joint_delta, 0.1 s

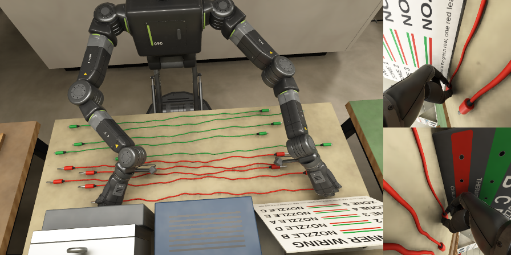R joints 79 18 -78 59 17 -83 29, 691 -254 13, 1 -71 -70, 100 0 1, 1, tips 15 36 124, 16 60 126, 6 44 70, -10 40 62, -21 40 55. L joints 74 40 -64 44 22 -52 3, 695 556 13, 1 71 -70, -100 1 -1, 0, tips 15 -38 124, 15 -62 126, 6 -44 71, -10 -40 63, -21 -39 56. Torso joints 246. Base. Camera 881 63 887, -47 1 -88, 6 100 -2

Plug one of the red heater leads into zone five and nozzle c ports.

R501502502506505494497499t504531485i507463480m500500497r500500497l500500498 L499509503514511495491500t505466482i508538480m500500497r500500498l500499499 B500500500
